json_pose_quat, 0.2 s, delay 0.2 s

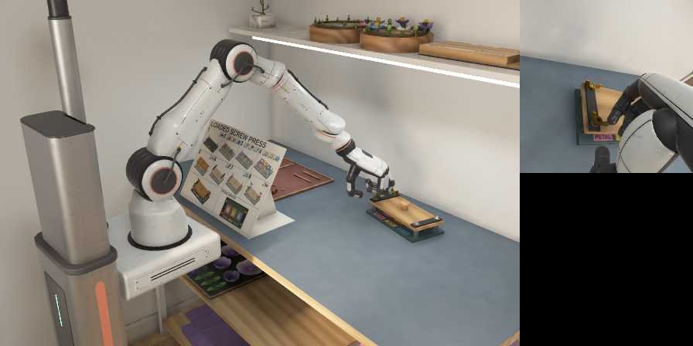R 747 -183 66, 3 -3 -100, 68 -73 4, 23, tips 24 37 155, 23 100 158, 9 62 105, -14 57 94, -31 56 85. Base. Camera -556 -1075 799, 62 68 -38, 74 -68 -1
{"arm": {"position": [0.747, -0.183, 0.066], "rotation": [0.019, 0.930, 0.368, 0.011], "gripper": 0.023, "thumb": [0.024, 0.037, 0.155], "index": [0.023, 0.100, 0.158], "middle": [0.009, 0.062, 0.105], "ring": [-0.014, 0.057, 0.094], "little": [-0.031, 0.056, 0.085]}, "base": [0.000, 0.000, 0.000]}

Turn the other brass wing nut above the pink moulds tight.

{"arm": {"position": [0.744, -0.153, 0.065], "rotation": [0.018, 0.930, 0.367, 0.009], "gripper": 0.022, "thumb": [0.023, 0.036, 0.156], "index": [0.023, 0.096, 0.157], "little": [-0.030, 0.056, 0.085]}}
